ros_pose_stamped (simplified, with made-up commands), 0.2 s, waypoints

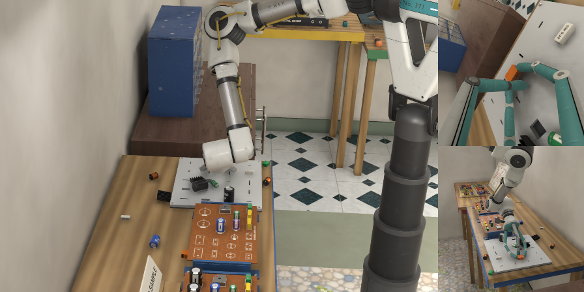R 217 -521 23, -60 -60 -53, 37 38 -85, 29, tips 0 23 184, 18 7 203, -19 7 203. Base. Camera 1498 844 1033, -61 -65 -45, -74 67 2
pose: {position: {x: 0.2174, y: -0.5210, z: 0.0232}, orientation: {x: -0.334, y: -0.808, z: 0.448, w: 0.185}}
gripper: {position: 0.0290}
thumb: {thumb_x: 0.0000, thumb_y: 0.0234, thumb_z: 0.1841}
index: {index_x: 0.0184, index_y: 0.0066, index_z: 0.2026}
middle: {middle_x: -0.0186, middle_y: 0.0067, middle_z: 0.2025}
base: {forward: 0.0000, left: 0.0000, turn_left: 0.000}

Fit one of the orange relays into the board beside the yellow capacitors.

pose: {position: {x: 0.2269, y: -0.5067, z: 0.0519}, orientation: {x: -0.311, y: -0.827, z: 0.423, w: 0.199}}
gripper: {position: 0.0140}
thumb: {thumb_x: 0.0000, thumb_y: 0.0235, thumb_z: 0.1838}
index: {index_x: 0.0041, index_y: 0.0037, index_z: 0.1995}
middle: {middle_x: -0.0047, middle_y: 0.0051, middle_z: 0.1985}
base: {forward: 0.0001, left: -0.0001, turn_left: 0.000}
